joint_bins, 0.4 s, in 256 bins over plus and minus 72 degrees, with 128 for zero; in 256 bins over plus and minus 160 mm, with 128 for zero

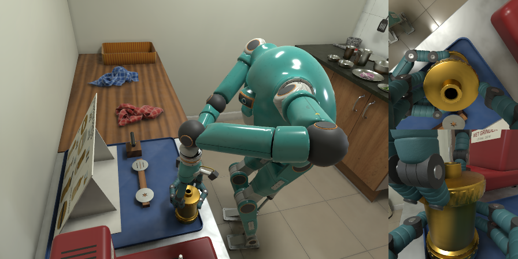R joints 74 -14 -56 49 101 -14 21, 416 426 57, 13 98 -16, 99 -13 1, 57, tips 0 -40 145, 12 34 146, -12 34 146. L joints 74 105 -59 112 -79 77 88, 414 435 114, -1 0 -100, 49 87 0, 68, tips 0 41 145, 12 -44 146, -12 -44 147. Torso joints 419. Camera 463 943 737, -8 -80 -59, -100 5 7

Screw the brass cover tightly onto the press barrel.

128 128 128 128 128 128 128 84 128 128 128 128 128 128 128 128 128 124 128 132 128 128 128 44 107 128 128 128 128 128 128 128 128 128 128
